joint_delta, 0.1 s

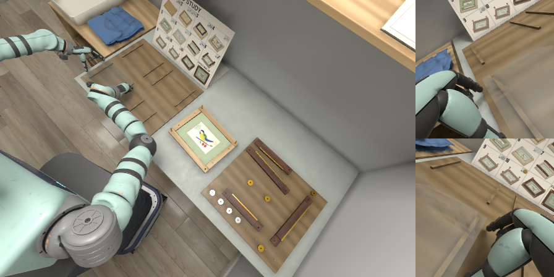R joints 67 -1 -65 66 41 -90 129, 521 158 29, 9 30 -95, 96 -27 1, 60, tips 13 -10 103, 13 88 104, 5 36 63. L joints 54 68 -65 65 132 -41 -12, 582 383 28, -7 -30 -95, -97 25 -1, 61, tips 13 11 103, 13 -89 104, 5 -36 62. Torso joints 249. Base. Camera 211 -395 871, 35 10 -93, 48 -87 8

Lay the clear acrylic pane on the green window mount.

R508500480487505519508499t500500501i500501500m499500500 L495492502492498504492499t501499500i500501500m500500500 B500500500
